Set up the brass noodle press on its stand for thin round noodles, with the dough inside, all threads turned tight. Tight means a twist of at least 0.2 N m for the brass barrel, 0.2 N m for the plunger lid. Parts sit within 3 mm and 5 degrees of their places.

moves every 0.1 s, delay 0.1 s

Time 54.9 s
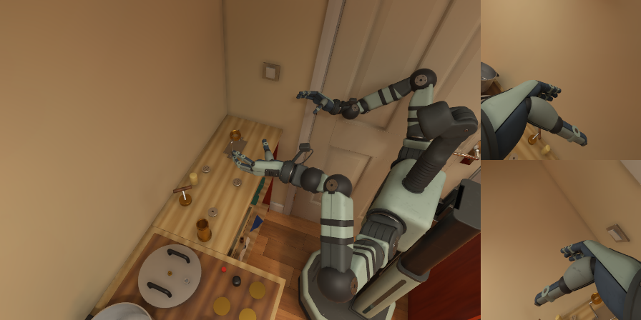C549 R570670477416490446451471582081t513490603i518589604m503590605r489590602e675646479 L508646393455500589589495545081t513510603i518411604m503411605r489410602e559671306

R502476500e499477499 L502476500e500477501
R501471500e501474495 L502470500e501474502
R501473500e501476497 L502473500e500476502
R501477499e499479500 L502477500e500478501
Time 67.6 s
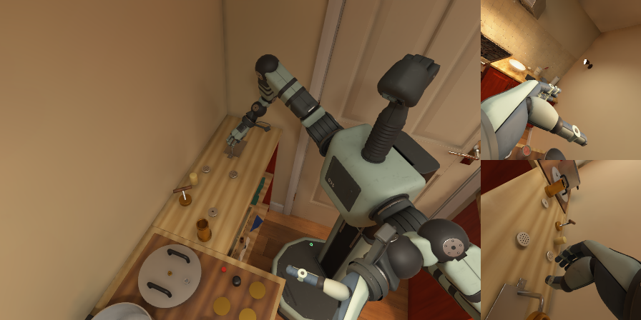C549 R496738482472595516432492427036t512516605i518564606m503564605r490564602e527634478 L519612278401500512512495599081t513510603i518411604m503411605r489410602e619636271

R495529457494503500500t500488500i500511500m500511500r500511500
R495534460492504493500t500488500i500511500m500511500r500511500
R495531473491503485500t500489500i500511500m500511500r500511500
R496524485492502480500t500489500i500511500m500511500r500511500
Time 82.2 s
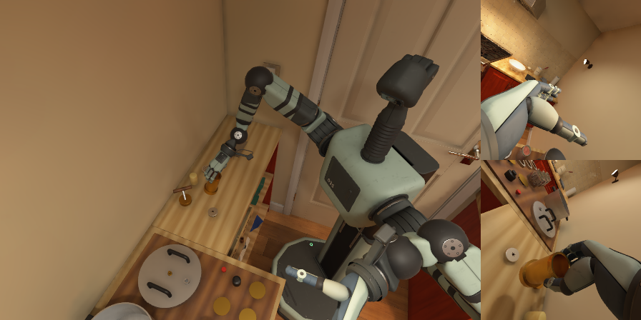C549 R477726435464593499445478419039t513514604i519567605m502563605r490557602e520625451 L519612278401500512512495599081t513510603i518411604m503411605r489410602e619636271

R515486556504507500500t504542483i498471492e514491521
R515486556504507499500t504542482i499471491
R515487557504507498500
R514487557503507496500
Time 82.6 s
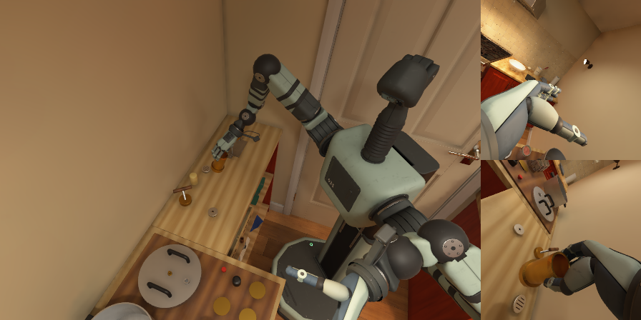C549 R483721460466594508437483424039t513514604i519567605m504563605r490557602e527621460 L519612278401500512512495599081t513510603i518411604m503411605r489410602e619636271

R514487557502507494500
R514487557501507492500
R514488558499507490500
R513489558497506488500t504541483
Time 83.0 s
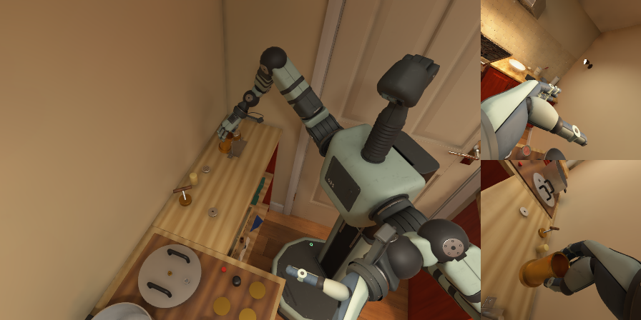C549 R489716484478597511429492431039t513514604i520567605m504563605r490557602e532620468 L519612278401500512512495599081t513510603i518411604m503411605r489410602e619636271

R513489558495506487500
R512491552494505488500
R511494543493505489500
R508497530495504492500
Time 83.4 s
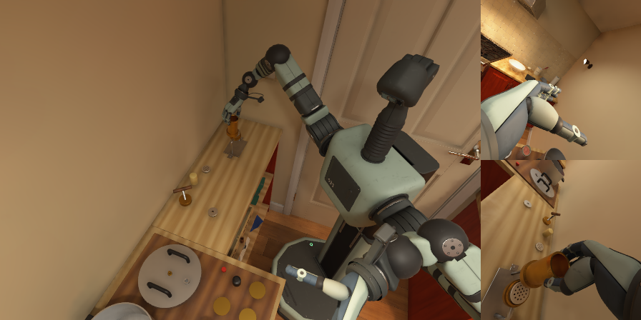C549 R495713506496600503422499437039t513514604i520566605m504563605r490557602e538625482 L519612278401500512512495599081t513510603i518411604m503411605r489410602e619637271

R504498518497502496500
R502500508t505540484i497472492
R502501501
R502501499500500500500
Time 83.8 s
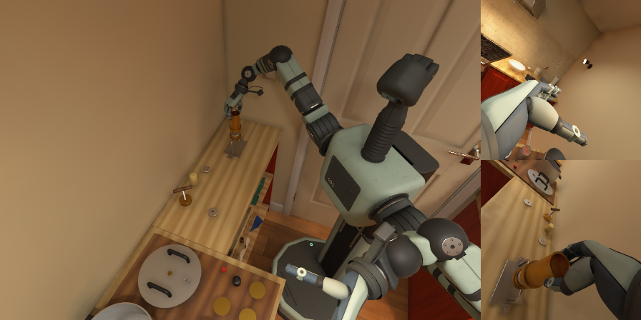C549 R496714511500600500421500438039t513514604i518567605m504563605r490557602e540629486 L519612278401500512512495599081t513510603i518411604m503411605r489410602e619637271

R502501499
Rt504541483
R501500499
hold
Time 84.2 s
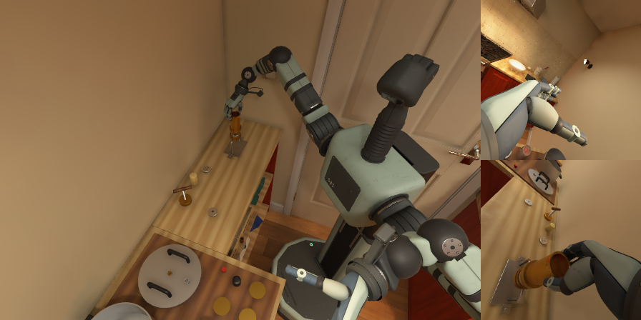C549 R496716511500600500421500438039t514514604i518567605m504563605r490557602e540630487 L519612278401500512512495599081t513510603i518411604m503411605r489410602e619636271

hold
hold
hold
R502497499
R502496498
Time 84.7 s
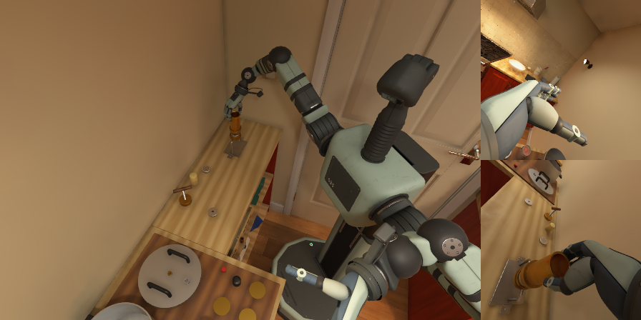C549 R496716511500600500421500438039t514514604i518567605m504563605r490557602e540630487 L519612278401500512512495599081t513510603i518411604m503411605r489410602e619636271

R503496497
hold
hold
hold
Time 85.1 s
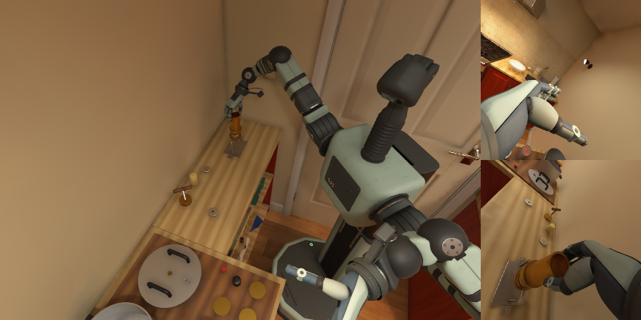C549 R496715511500600500421500438039t514514604i518567605m504563605r490557602e539629486 L519612278401500512512495599081t513510603i518411604m503411605r489410602e619636271

R501502500
R501508501
R501511502499500500500
R501511502
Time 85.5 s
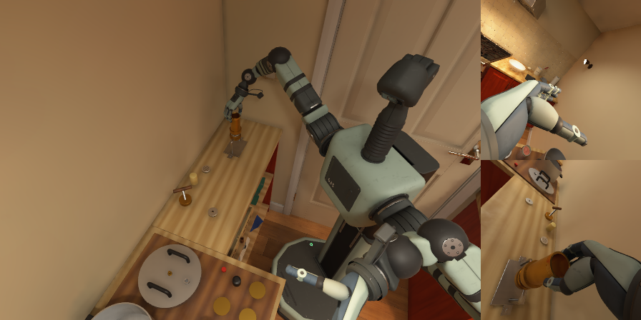C549 R496719511500600499421500438039t514514604i518567605m504563605r490557602e539632488 L519612278401500512512495599081t513510603i518411604m503411605r489410602e619636271

R501509501
R501507499
R501505498
R502503498500501500500
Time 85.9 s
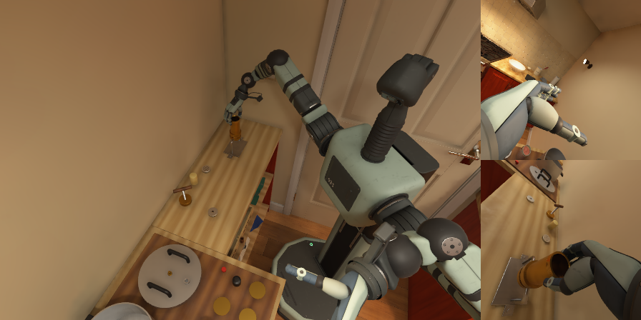C549 R496723512500600499421500438039t514514604i518567605m504563605r490557602e538634489 L519612278401500512512495599081t513510603i518411604m503411605r489410602e619636271

R502500499500506501500
R502500499500513500500
R502500499500522500500
R502500499500532500500
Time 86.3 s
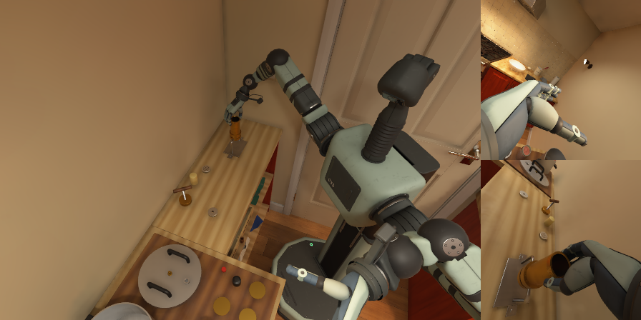C549 R496723512500600499411499454039t513514604i518566605m504563605r490557602e538631487 L519612278401500512512495599081t513510603i518411604m503411605r489410602e619636271

R502500499500542500500
R502500498500550500500
R501500498500554500500
R501500497500553500500
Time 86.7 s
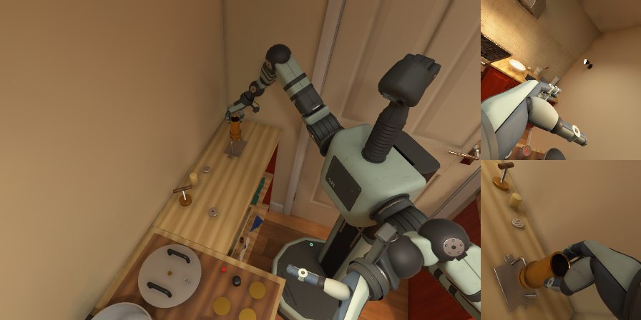C549 R497724512499600499402499521039t512513604i517566605m504563605r489557602e535621474 L519612278401500512512495599081t513510603i518411604m503411605r489410602e619636271

R501500497500552500500
R500500497500549500500
R500500497500549500500
R499500497500550501500
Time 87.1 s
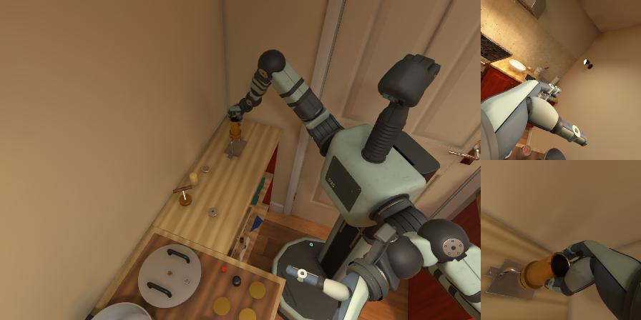C549 R497724511499600500442499581039t510513604i517566605m504563605r489557602e526619454 L519612278401500512512495599081t513510603i518411604m503411605r489410602e619636271

R499500497500552501500
R498500497500554501500
R497500498500553500500t508539486i499474493
R497500498500554500500t508537487
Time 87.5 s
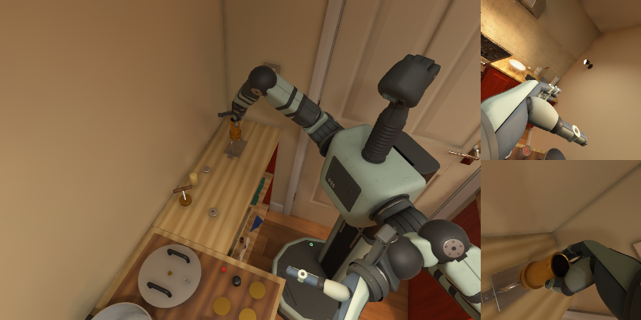C549 R497724511499600501515499599039t510514604i517566605m504564605r489557602e519625442 L519612278401500512512495599081t513510603i518411604m503411605r489410602e619636271

R497500498500554501500t508536488i499476494m500485495
R496500499500554501500t508535488
R496500500500553501500
R496500500500553501500t507541484i500472492m501484494
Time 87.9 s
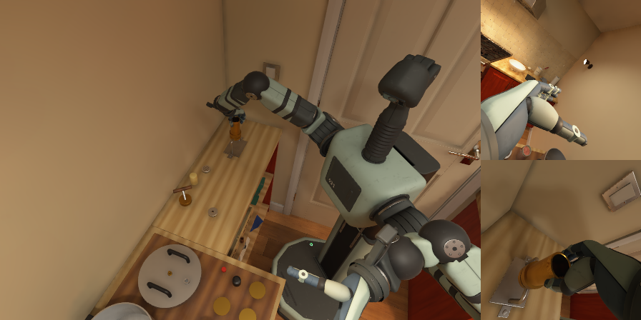C549 R497724510500600502581499559039t512514604i516567605m503563605r489557602e515632450 L519612278401500512512495599081t513510603i518411604m503411605r489410602e619636271

R496500501499553501500t507543482i500470491m501483494
R496500502499554501500
R496500502500553501500
R497500503500553500500
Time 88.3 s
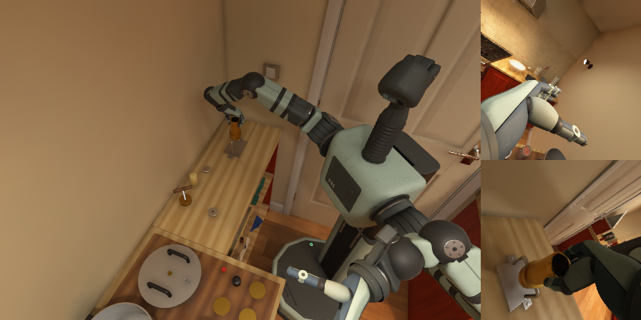C549 R496724510501600502599500485038t514515604i514567605m502563605r489557602e515643466 L519612278401500512512495599081t513510603i518411604m503411605r489410602e619636271

R498500503500554501500
R499500504500554501500e517518538
R500500504499549501500t502542482m502483494e519514535
R500500504499541501500e518510528
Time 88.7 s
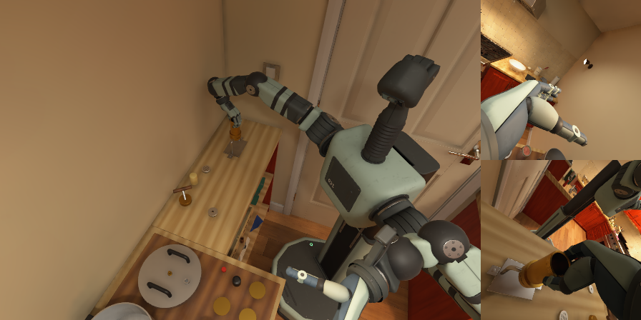C549 R495724510501600501561500421038t516515604i514567605m502563605r489557602e521651482 L519612278401500512512495599081t513510603i518411604m503411605r489410602e619636271

R501500503500531500500e515505520
R501500502500521500500t501542482i503469491
R501500502500512500500
hold
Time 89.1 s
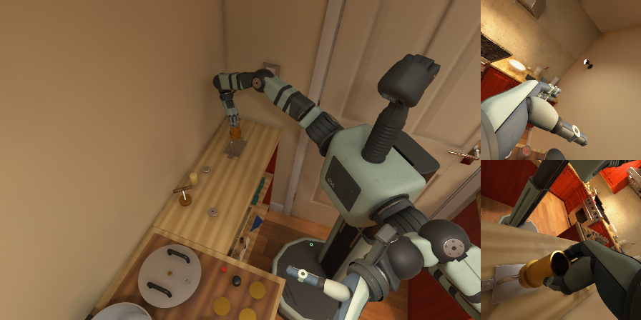C549 R495724510502600500532499405038t513515604i517567606m503563605r489557602e526652488 L519612278401500512512495599081t513510603i518411604m503411605r489410602e619636271

Rt502540483i500470491
Rt501538485i499471492m501484495
R501501502t501534488i499474493m501486495
R501501502500499501500t501516497i500488498m500493498
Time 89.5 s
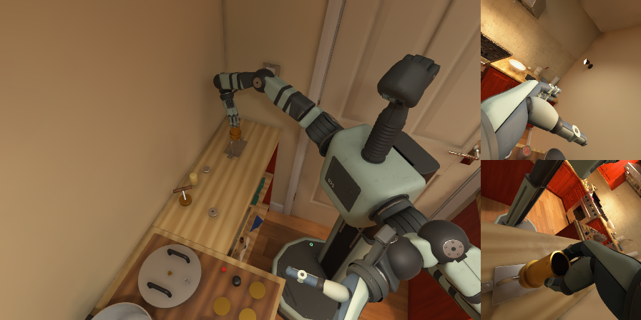C549 R495724510502600500531499405038t512515604i517567606m504564605r489557602e526652488 L519612278401500512512495599081t513510603i518411604m503411605r489410602e619636271

R501501502500497501500t501500500i501500500m500499500
R501501502500492500500t501499500m499500500r500501500
R501501501501486500500i500500501
R502501501501476500500t500499500i500499500m500500499r500502500
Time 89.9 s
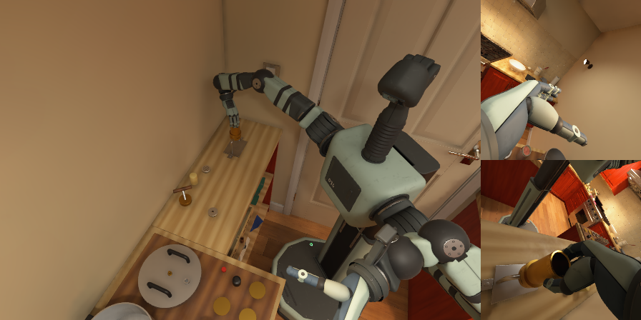C549 R495724510501600500541500409043t513513604i518570606m503565605r489558602e524652486 L519612278401500512512495599081t513510603i518411604m503411605r489410602e619636271

R502500500500466500500t500498500i500500499m501501500r500503500
R502499500500458500500t500495500i500504500m501505500r500507500
R502499500500451501500t500492500i500508500m501509500r500512500
R502499499500449500500t500492500i500510500m501511500r500513500
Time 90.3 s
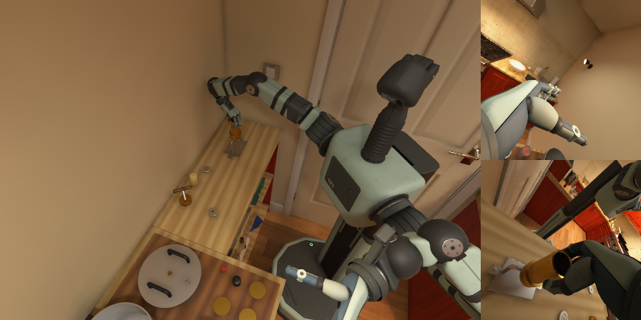C549 R495725511501600501585500448053t513508604i518575606m503571605r489565602e517648475 L519612278401500512512495599081t513510603i518411604m503411605r489410602e619636271

R502498498500448500500t500495500i500505500
R502498498501448500500t500499500i500500499m500501500
R502498499501448500500i500497500m500497500
R503499499500448500500i500497500m500496500
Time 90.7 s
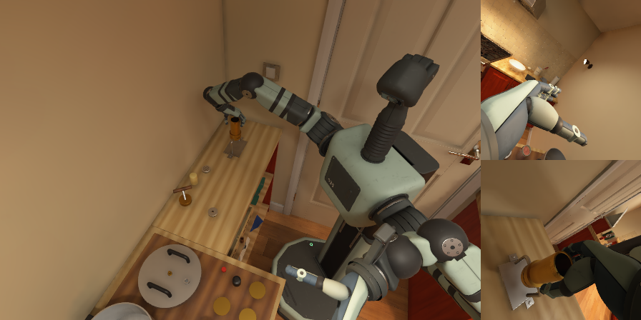C549 R495725510500600502597500523061t513504604i518579605m504577605r489574602e514638459 L519612278401500512512495599081t513510603i518411604m503411605r489410602e619636271

R503499500500449500500i500497500e503478462
R503499501500449500500i500497500
R502499501501449501500i500497500
R502500501501449501500
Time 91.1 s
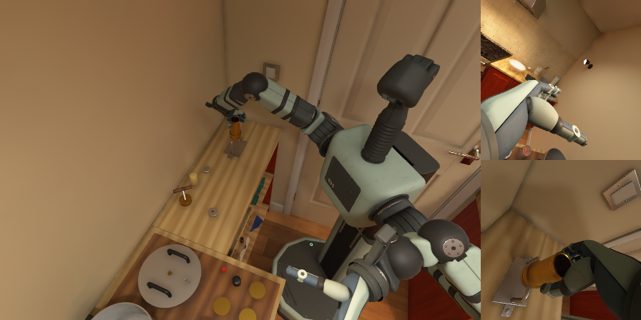C549 R496724510499600501555500584058t513504604i518575605m504574605r489574602e516629445 L519612278401500512512495599081t513510603i518411604m503411605r489410602e619636271

R502500501500448500500
R501499502500448500500
R501499502500449501500
R501500502500449501500e513488524
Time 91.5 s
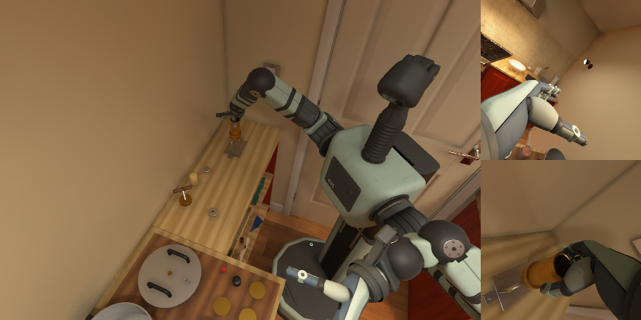C549 R497724510499600500481500598058t513504604i518574605m504574605r489574602e521623444 L519612278401500512512495599081t513510603i518411604m503411605r489410602e619636271

R501500503500450500500
R501500503501450500500
R501500503500450501500
R500500503500450501500
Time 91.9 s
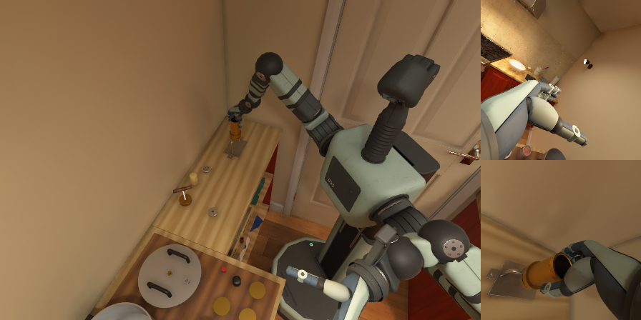C549 R497724511499600499420499560058t513504604i518574605m504574605r489574602e529619462 L519612278401500512512495599081t513510603i518411604m503411605r489410602e619636271

R500500502500448500500
R499500501500448500500
R499500501500448500500
R500500500500451500500
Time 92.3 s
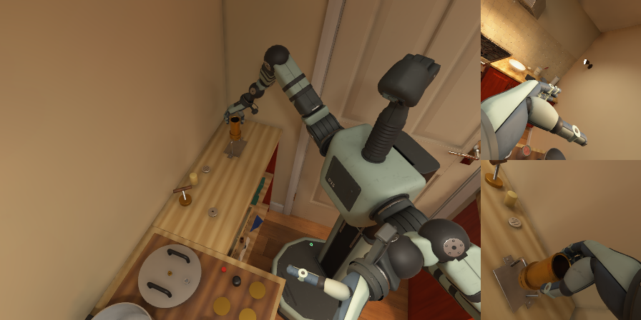C549 R496725511499600499401499489058t513504604i518574605m504574605r489574602e536626480 L519612278401500512512495599081t513510603i518411604m503411605r489410602e619636271

R501499500500457500500
R502499500500468500500
R501499500500478500500
R501499500500487500500
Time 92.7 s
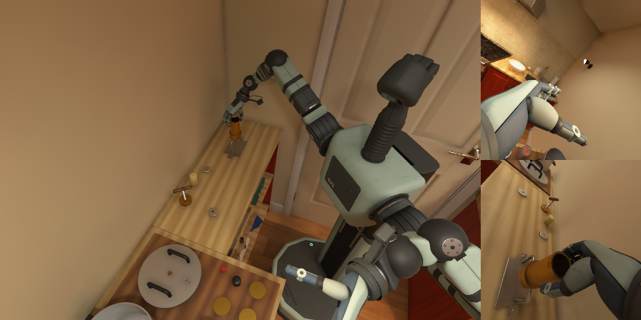C549 R496725512500600499419500442058t513504604i518574605m504574605r489574602e537634489 L519612278401500512512495599081t513510603i518411604m503411605r489410602e619636271

hold
hold
R501499499
hold
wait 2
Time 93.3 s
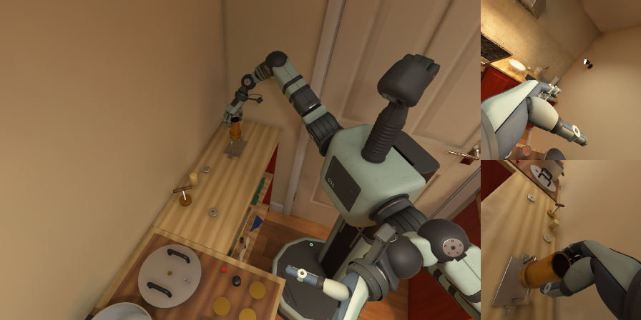C549 R496725512500600499421500438058t513504604i518574605m504574605r489574602e537635489 L519612278401500512512495599081t513510603i518411604m503411605r489410602e619636271

R501500500
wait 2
R501499500
hold
Rt500502500i500499500m500498500r500498500
R501499500500501500500t500505500i500495500m500495500r500495500
R501499500500503500500t500509500i500492500m500492500r500492500
R501499499500505501500t500511500i500490500m500490500r500490500
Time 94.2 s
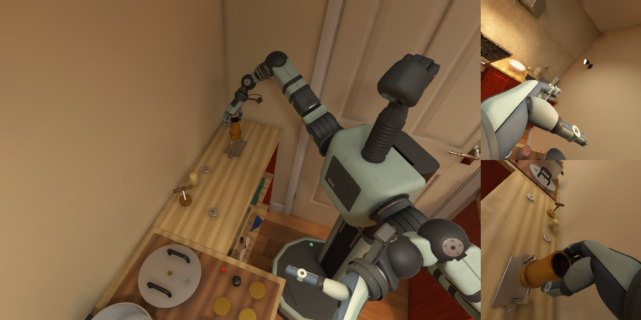C549 R496725512500600499420500440048t513509604i518570605m504570605r489570602e537635489 L519612278401500512512495599081t513510603i518411604m503411605r489410602e619636271

R502499499500506501500t500511500i500489500m500489500r500490500
R502499499500511500500t501507499i500496499m500500499r500497500
R502499500500518500500t503525494i499487497m500497498
R502499500500527500500t506540485i499478494m500492497
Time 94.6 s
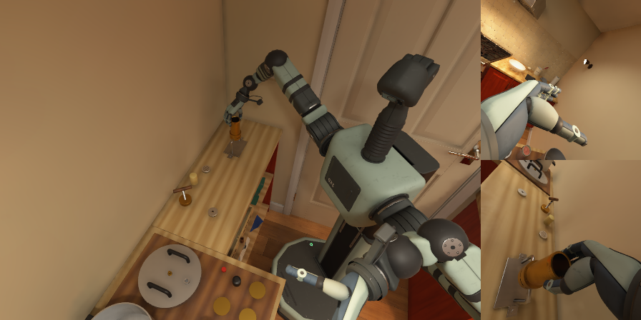C549 R496725512500600499411500454041t511513604i518567605m504565605r489563602e537632487 L519612278401500512512495599081t513510603i518411604m503411605r489410602e619636271

R501499499500536500500t506542483i499474493m500489497
R501499498500544500500t507543481i498470491m500486496r500499500
R500499497500548501500r500496500
R499499497500550501500
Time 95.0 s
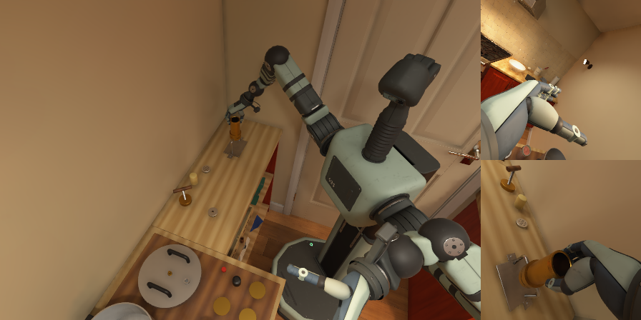C549 R497725512499600499401499514038t510515604i518567605m503563605r489562602e535623476 L519612278401500512512495599081t513510603i518411604m503411605r489410602e619636271

R499499498500551500500t509543480
R499499498500551500500
R498499498500549500500t509542482i500472492m501488497
R497499498500550501500t508541483m501489497
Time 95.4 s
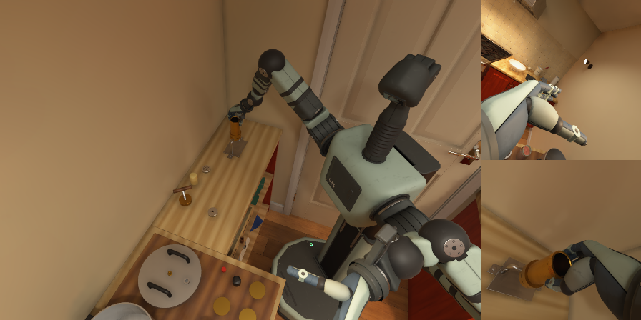C549 R498725511499600499437500577038t510515604i518567605m502563605r489559602e526620456 L519612278401500512512495599081t513510603i518411604m503411605r489410602e619636271

R497499498501551501500t508540484i499473493
R496499498501551501500t509537485i498474493m501490497
R496499499500551500500t510535487i498475494
R496499499500551500500t510534488i499476494m502490498
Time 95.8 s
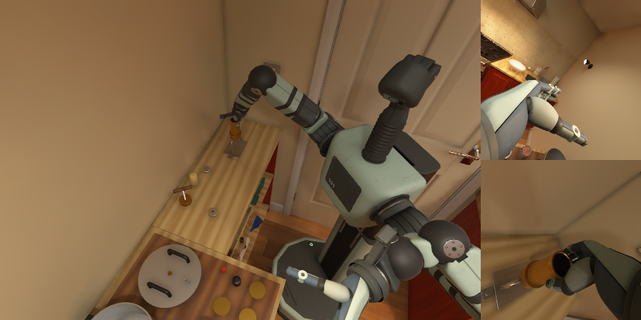C549 R498725510499600500506500600038t509515604i518567605m502564605r489559602e519625443 L519612278401500512512495599081t513510603i518411604m503411605r489410602e619636271

R495499500501551501500
R495499500501552501500
R495499501500552501500
R494499502500551501500t509535487i498474494m501489497
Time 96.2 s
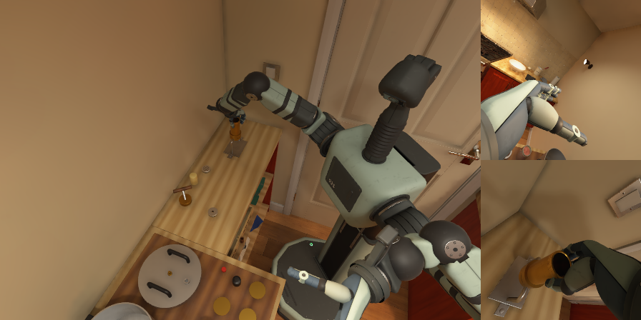C549 R497725509500600502579499561038t511515604i519568605m503564605r489559602e515632449 L519612277401500512512495599081t513510603i518411604m503411605r489410602e619636271

R495499503500551501500t509537486i498473493
R495499503500552501500t510538485i498472492m501487496
R496499504500552501500t510541482i498469491m501486496
R497499504500552501500
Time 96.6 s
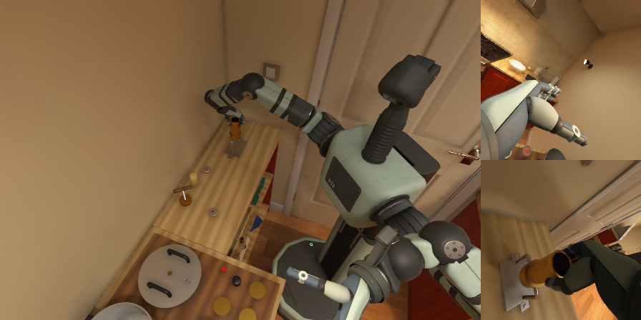C549 R496725509501600502600499499038t513516604i517568605m503564605r489559602e514642464 L519612277401500512512495599081t513510603i518411604m503411605r489410602e619636271

R498499505500551501500
R499499505500547501500
R500499505500542501500
R500499504500537501500e514511527
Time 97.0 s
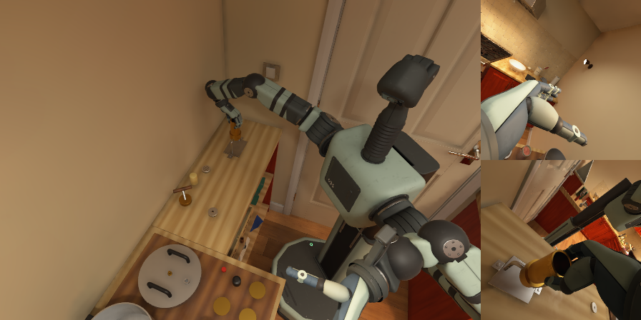C549 R495725510501600501577500436038t512516604i516569605m502564605r489559602e518650477 L519612278401500512512495599081t513510603i518411604m503411605r489410602e619636271

R500499503499532501500
R500499503500527501500
R501499503500522500500
R502499503500514500500t511537484i501470491
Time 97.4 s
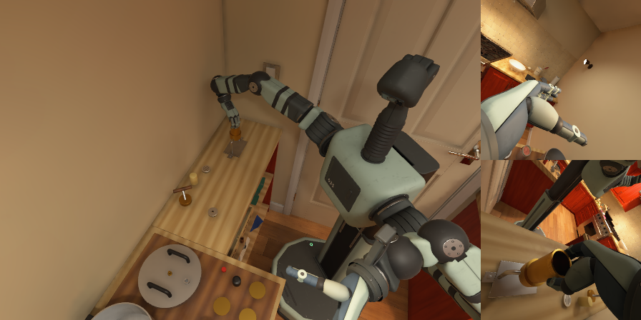C549 R494725510501600500548500412035t509518604i516568605m503563605r489559602e523653485 L519612278401500512512495599081t513510603i518411604m503411605r489410602e619636271

Rt511535486i501470492m501488496
Rt512532487i500471492m501490496
Rt513531489i499475494m500491497
Rt511525493i499479496m500493498
R503499503501500501500t504510498i500492499m500497499
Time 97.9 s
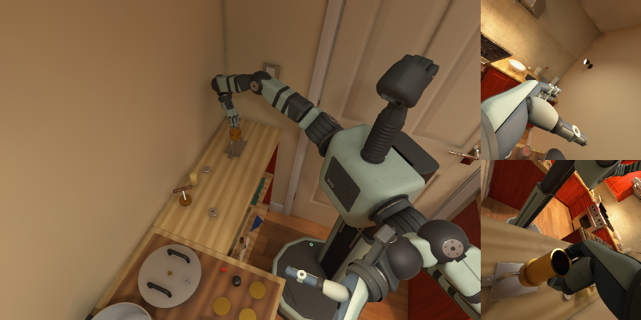C549 R494725510502600500543499410035t508518604i517568606m503562605r489559602e524653486 L519612278401500512512495599081t513510603i518411604m503411605r489410602e619636271

R503499503501499501500t500500499i501500500m501500500
R503498503500499500500t500499500i500501500m501500500r500501500
R503498503500499500500m501500500r500502500
R503498502500499500500t501499500m501500500
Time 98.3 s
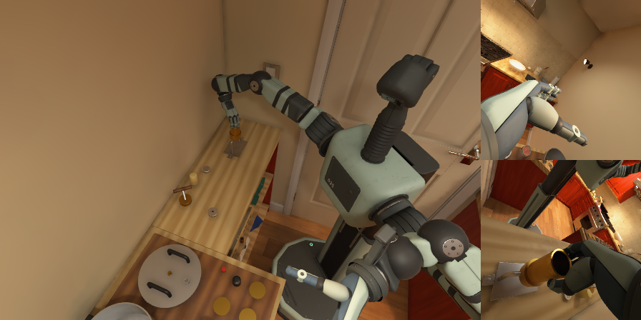C549 R495725511501600500545500411040t507516604i518571605m503566606r489560602e523653485 L519612278401500512512495599081t513510603i518411604m503411605r489410602e619636271

R503498502500498500500t501498500i500501500m501501500r500503500
Rt502494500i500505500m501504499r500508500
Rt503489500i500509500m501508499r500511500
R501499500500500501500t503488501i500511500m501511499r500512500
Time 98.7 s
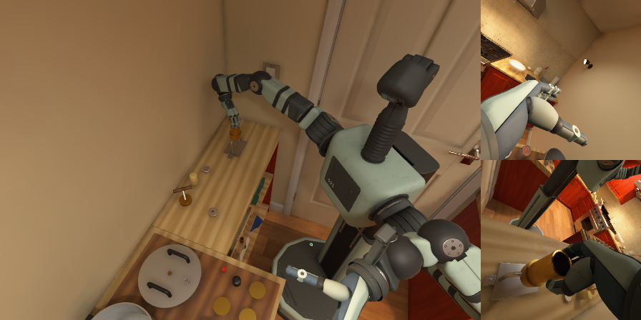C549 R495725511502600501546500411051t509510604i518577606m503571605r489568602e523653485 L519612278401500512512495599081t513510603i518411604m503411605r489410602e619636271

Rt503492501i500506500
R501499499i500501499m500502500
R501498499t501496500i500501500m499501501r500505500
R502492500r500505500
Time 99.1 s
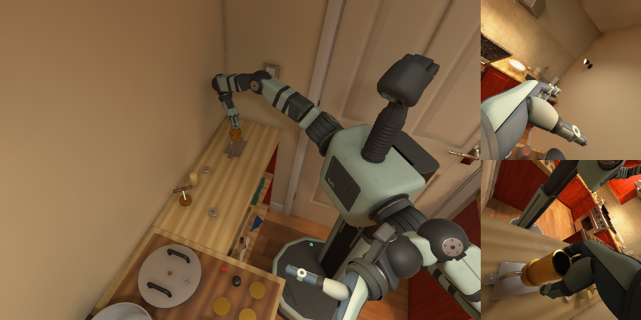C549 R495725511501600501546500411066t512502605i518583605m504578605r489577602e523652485 L519612278401500512512495599081t513510603i518411604m503411605r489410602e619636271

R501485499500499500500i500501500m500502500
R498482494503489503500i500498500
R493483487507477506500i500498500
R489490480511465507500i500498500
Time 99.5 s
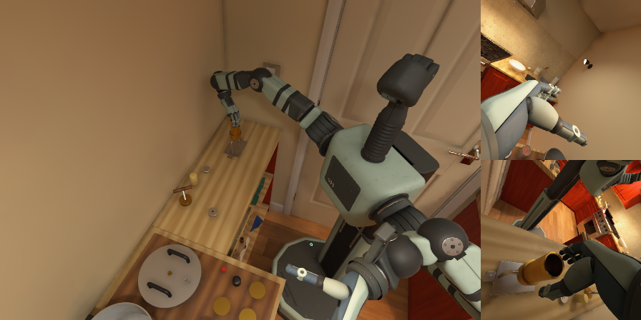C549 R492718508495600507565509424069t512500605i518582606m504580605r489580602e523645481 L519612278401500512512496599081t513510603i518411604m503411605r489410602e619636271

R486500475513458508500i500498500
R484505474514454507500i500498500
R484507475515452505500
R484508476515452503500e495479463
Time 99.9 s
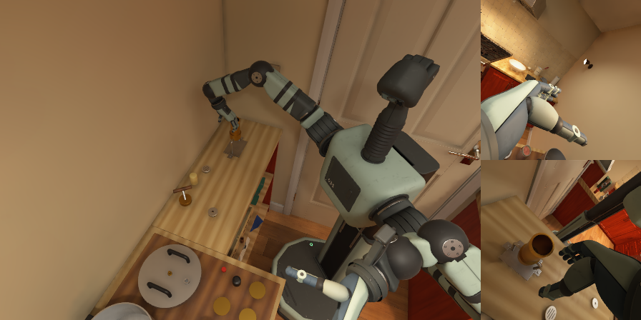C549 R485720499479596517594524478068t512500604i518580606m504580605r489580602e521633469 L519612278401500512512495599081t513510603i518411604m503411605r489410602e619636271

R484508476514452502500e493483459
R483509475514452500500
R482509475515453498500
R482509476515453497500
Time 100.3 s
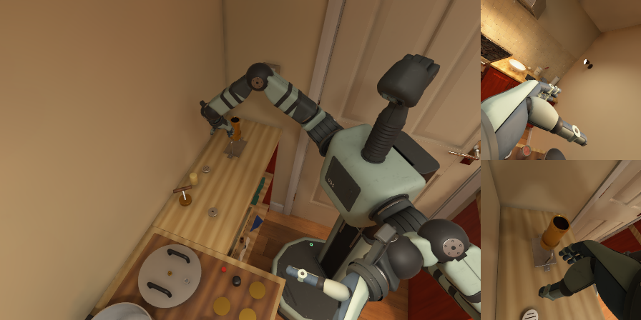C549 R476725487466592517579519558068t512500604i518580606m504580605r489580602e518628451 L519612278401500512512495599081t513510603i518411604m503411605r489410602e619636271

R482510476515452496500
R483510477515454495500
R482510477516454495500
R482510477516454495500
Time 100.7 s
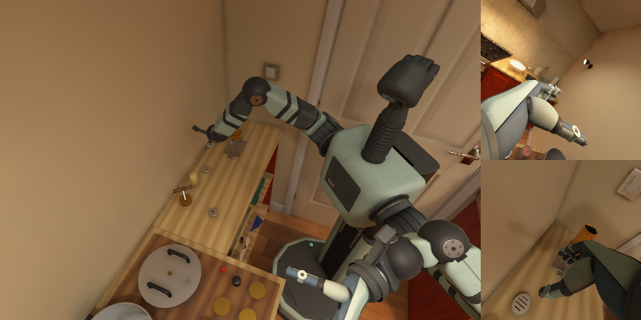C549 R469729478463592514532498595068t512500604i518580606m504580605r489580602e515630433 L519612278401500512512495599081t513510603i518411604m503411605r489410602e619636271

R482510477517454494500
R482510478517455493500
R482510478517456492500
R483509479518458490500
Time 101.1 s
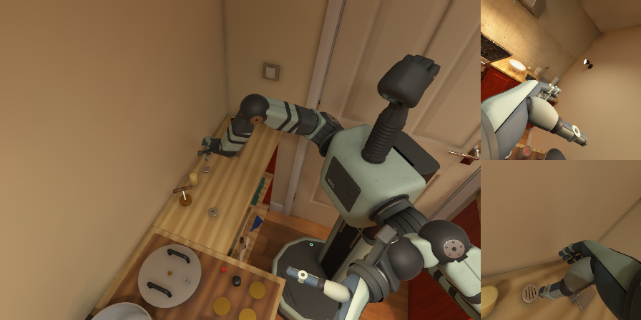C549 R461733468465593513464475590068t512500604i518580606m504580605r489580602e513636420 L519612278401500512512495599081t513510603i518411604m503411605r489410602e619636271

R483509479518459487500
R483509479518460485500
R484509480519462484500e500509489
R485510481519464482500e500509490
